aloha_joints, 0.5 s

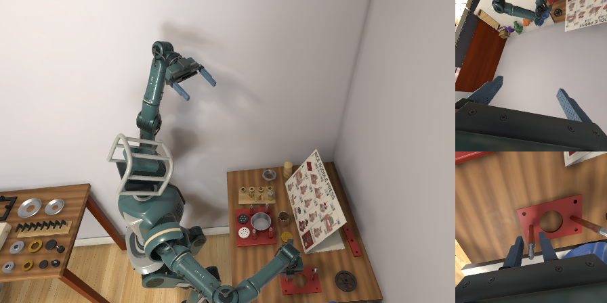R joints 97 68 -106 88 -87 81 -52, 469 -431 872, 0 0 -100, 94 -33 0, 32. L joints 165 -12 128 23 113 106 156, 346 18 1596, 33 -86 -39, 91 40 -10, 110. Torso joints 341. Base. Camera 174 -845 2212, 18 65 -73, 92 -37 -10
[2.877, -0.206, 2.237, 0.397, 1.970, 1.843, 2.717, 1.00, 1.697, 1.191, -1.851, 1.534, -1.515, 1.407, -0.899, 0.29, 0.341, 0.000, 0.000, 0.000]

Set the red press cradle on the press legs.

[2.877, -0.207, 2.237, 0.397, 1.970, 1.843, 2.716, 1.00, 1.687, 1.190, -1.852, 1.532, -1.518, 1.397, -0.909, 0.00, 0.341, 0.000, 0.000, 0.000]
